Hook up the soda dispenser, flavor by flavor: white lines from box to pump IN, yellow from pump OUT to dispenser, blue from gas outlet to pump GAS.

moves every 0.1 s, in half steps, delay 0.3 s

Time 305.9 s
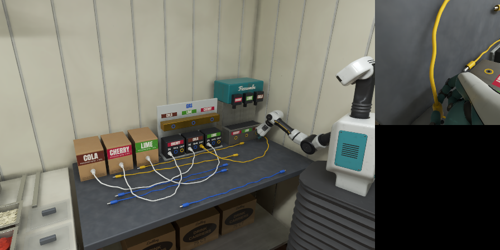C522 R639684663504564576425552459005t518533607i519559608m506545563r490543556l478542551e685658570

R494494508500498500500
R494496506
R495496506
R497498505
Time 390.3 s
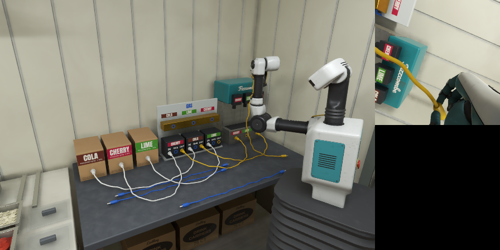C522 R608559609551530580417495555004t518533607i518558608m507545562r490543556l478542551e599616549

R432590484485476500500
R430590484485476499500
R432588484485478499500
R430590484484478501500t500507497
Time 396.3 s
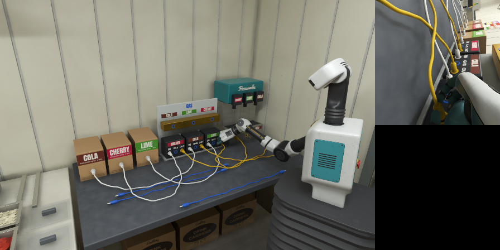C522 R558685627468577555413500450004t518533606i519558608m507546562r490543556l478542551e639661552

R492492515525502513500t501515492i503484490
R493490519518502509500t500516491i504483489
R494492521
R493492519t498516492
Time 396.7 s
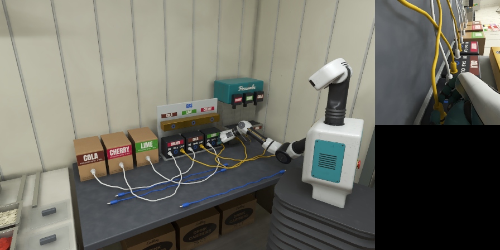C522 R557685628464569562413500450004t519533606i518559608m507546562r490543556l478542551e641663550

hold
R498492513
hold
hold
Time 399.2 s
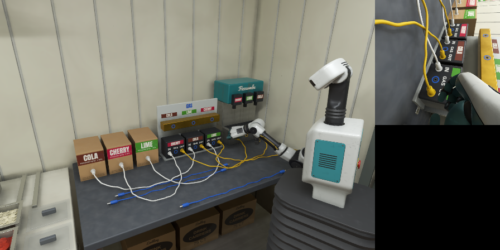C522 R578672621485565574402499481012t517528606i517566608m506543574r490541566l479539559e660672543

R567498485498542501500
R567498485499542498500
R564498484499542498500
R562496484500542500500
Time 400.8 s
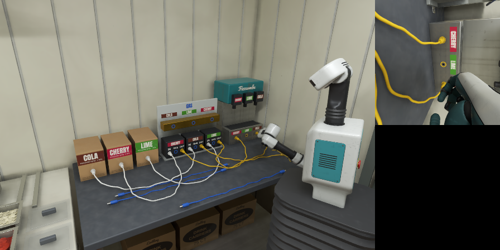C522 R635672610558569544440498580012t517528606i517566608m506543574r490541566l479539559e681675534

R583542484497536499500
R555550489499524498500
R523546493500512500500
R503530497
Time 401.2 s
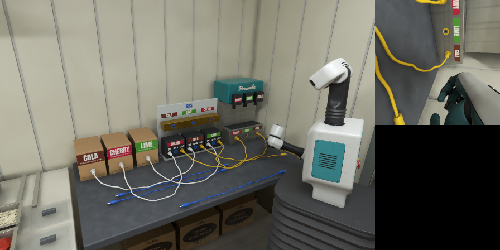C522 R653675606567569527464499593012t517528606i517566608m506543574r490541566l479539559e696666538

R497512499
hold
hold
R499496498
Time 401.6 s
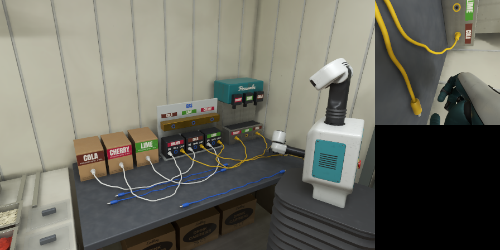C522 R660684604570569518475499597012t517528606i517566608m506543574r490541566l479539559e701665536

R499502498500502500500
R499514496499506498500
R498528494499510498500
R498540492499510498500
R498540492500508500500
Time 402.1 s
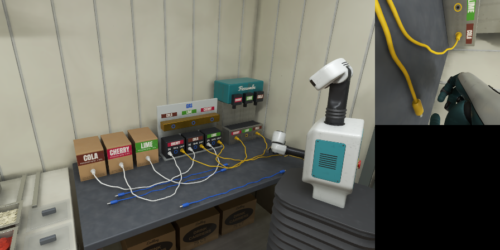C522 R660685605570569518475499597012t517528606i517566608m506543574r490541566l479539559e701665535

R498532494500504500500
R501520497
hold
R499500498
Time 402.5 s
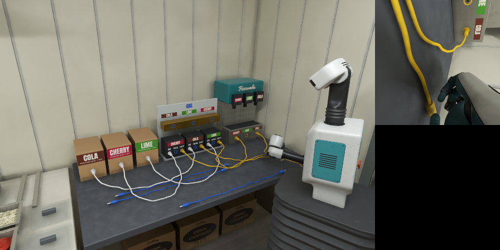C522 R660692604571569513482500598012t517528606i517566608m506543574r490541566l479539559e695672530

hold
hold
hold
hold
R497498499i500500499
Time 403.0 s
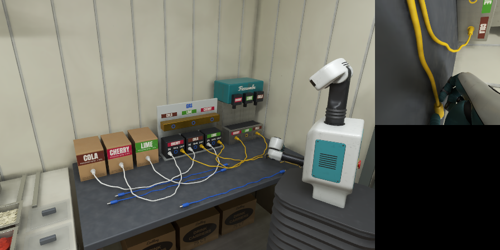C522 R660695603572569513482500598012t517528606i517566608m506543574r490541566l479539559e694673528

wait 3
Rt501505500i501496501
hold
Ri501495500
Rt500502500i500495500
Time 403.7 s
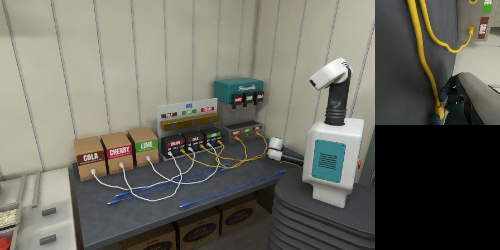C522 R660695603572569513482500598012t517528606i517566607m506543574r490541566l479539559e694673528

Ri500495500
Rt500498500i500499500
Rt500500498i500498498m500500499r500500499
Rt501504497i501495497m500500497r500500497l500500497
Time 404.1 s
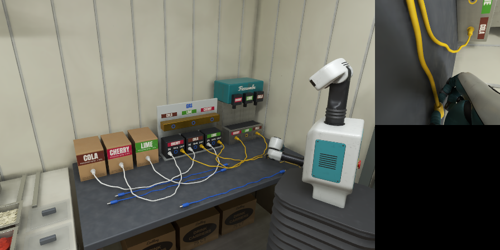C522 R660695603571569513482500598005t518533607i518561608m506543574r490541566l479539559e694673528

Rt501506497i501493497l501500497
R499498498t501504498i501496498m500500497r500500497
Rt500503499i501496499m500500497r500500497l501501498
Rt500502500i501497499m500500497l500500498
Ri501496499m500500497r500500497l500500498
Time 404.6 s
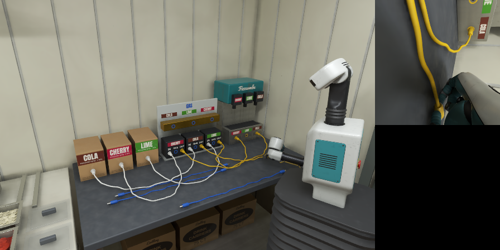C522 R660695603571569513482500598004t518533605i518560607m506543572r490541564l479539557e694673528

Rt500503499i500495498m500500497r499500497l500500498
Rt500504498i500494498m500500497l500501498
R500496500t500507497i501492496m500500497r500501498l500501498
R501476510499494504500t501512494i502488493m500501498
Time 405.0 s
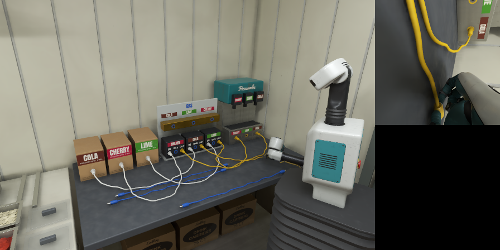C522 R660695603571569513482500598004t518533606i519560607m506543568r491541561l479540555e694673528

R502450518499488509500t502513493i503486492m500501498r500501498l500501499
R496418528501482502500t501511494i502488493l500501499
R491398532502482493500t501513493i503487492m500501499r499501498
R488388535507484481500t500509496i502490495m500501499l500501499
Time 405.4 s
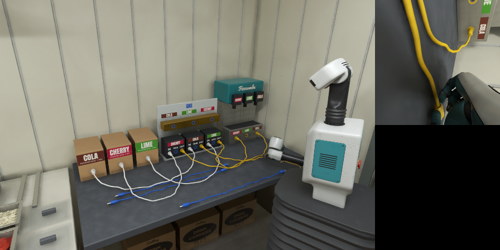C522 R660694604571569513481500598004t518533606i518560608m506544565r490541558l479541552e696672530

R486386534508486472500t500506497i501493496r500501499
R483386533511486467500t501507497i500492496
R483384533512486465500t501506497i501493496
R484386530511484467500t501508496i502491495
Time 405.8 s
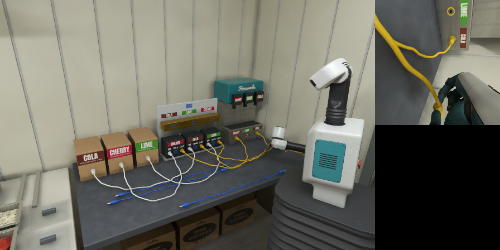C522 R659676611571567523470500595004t518533606i520560608m506545563r490542556l478542551e703658543

R484386528507484468500t501510495i502489494
R483386526504480472500t501511494i502488493
R483382524500478475500t501513493i502487492
R482382523499474477500t502515492i503485491
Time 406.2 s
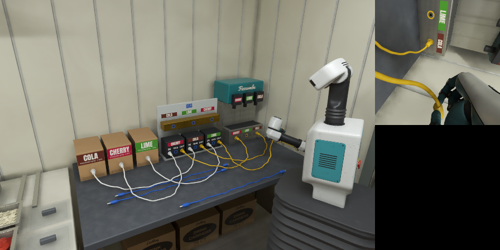C522 R657654618581548534461501592005t518533606i519560608m506545563r490543556l478542551e692660549

R478388522498474480500
R463406529494472481500
R448436535491472486500
R441492538487468492500
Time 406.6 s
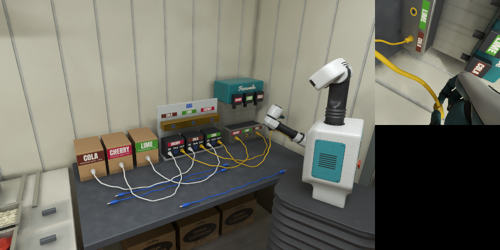C522 R654631624582533546449508585005t518533606i518560608m506545563r490543556l478542551e686654557

R441542533482466495500
R452576528479464498500
R457586524477464501500
R460588521478464503500
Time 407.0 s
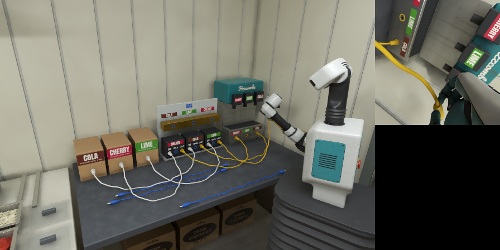C522 R645619631575529560434519573005t519533606i518560608m506545563r490543556l478542551e672653562

R460590519478464503500
R462590520478464503500
R464590520476464503500
R470584518477464505500
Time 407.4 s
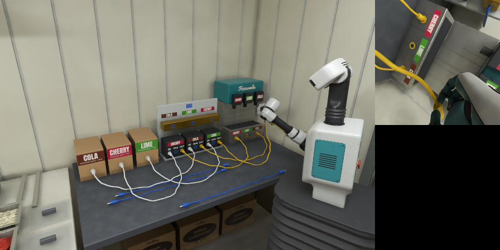C522 R635635638559538571419529552005t519533606i518559608m506545563r490543556l478542551e679653560

R475576514478464505500
R481566512481462506500
R486558509481462506500
R490552507483462507500
